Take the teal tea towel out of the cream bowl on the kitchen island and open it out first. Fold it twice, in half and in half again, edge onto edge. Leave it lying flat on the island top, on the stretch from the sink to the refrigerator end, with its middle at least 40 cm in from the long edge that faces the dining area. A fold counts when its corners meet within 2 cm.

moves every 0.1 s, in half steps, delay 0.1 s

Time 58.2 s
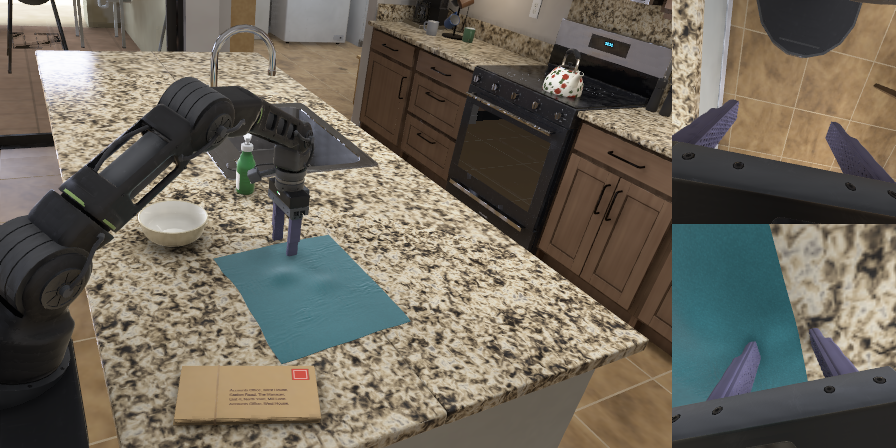C529 R492672525501600498449503586063e456573455 L345622461500600500411500454110e324539380

hold
R501500496500500500487
R503500491
R504500488498500501483
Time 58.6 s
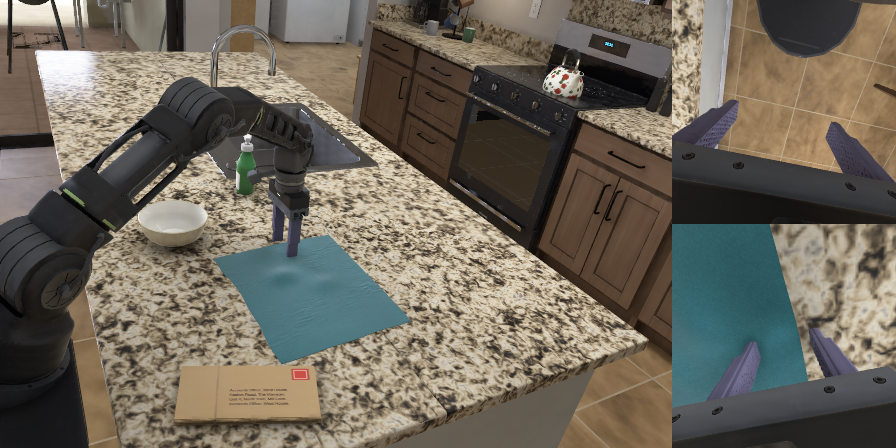C529 R492673525501600498449502586063e456573455 L345622461500600500411500454110e324539380

R506500487
R503500491500500500500
R502500493
hold
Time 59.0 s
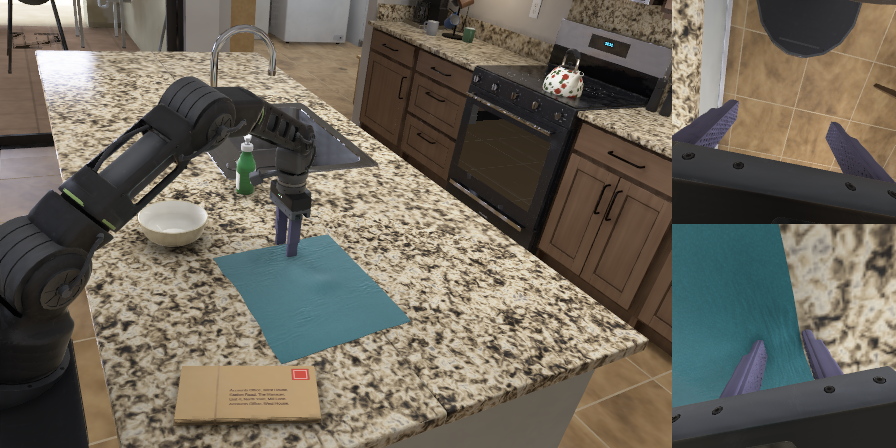C529 R493673523501600498449502586046e456573455 L345622461500600500411500454110e324539380

hold
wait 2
R501498496513500506500e516490478
R501494496524500515496
R500490494530500520500
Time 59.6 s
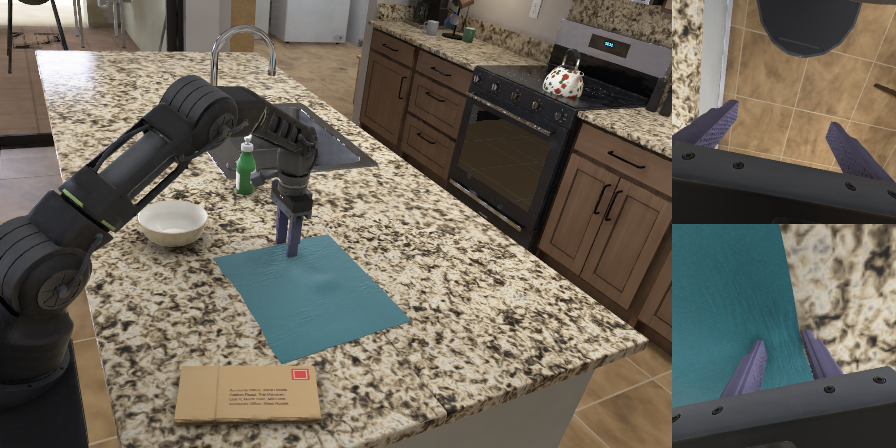C529 R493672523498600503449496586046e457572452 L345622461500600500411500454110e324539380

R500490494532500519492
R502492493534500518500
R502490493534500520497
R504492492532500521500
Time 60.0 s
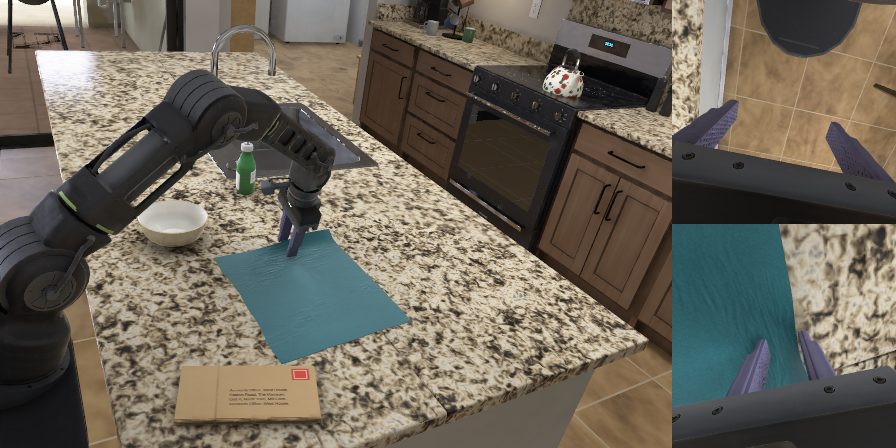C529 R494670522484595526451469582035e462567442 L345622460500600500411500454110e324540380

R504492492532500519496
R503494491532500519500
R503494491528500516500
R502496493518500509500
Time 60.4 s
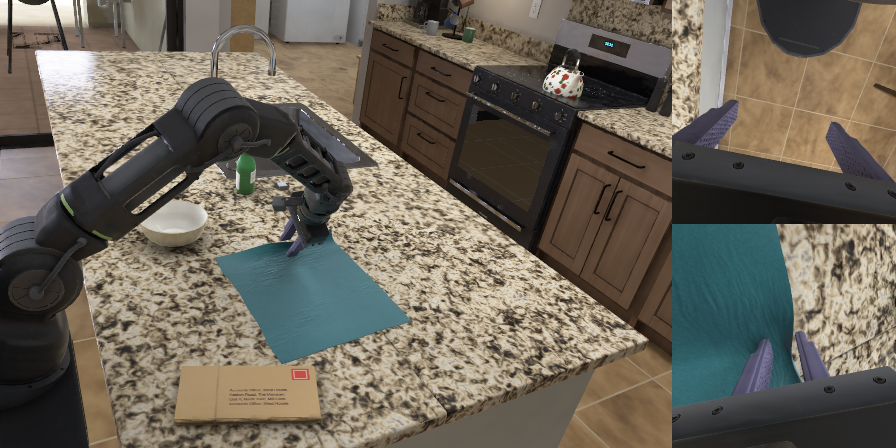C529 R494669520472583547457445572031e467566434 L345622460500600500411500454110e324540380

R501500496505500503497
R497504499490500495500
R496506501477500489500
R496508501471500482500
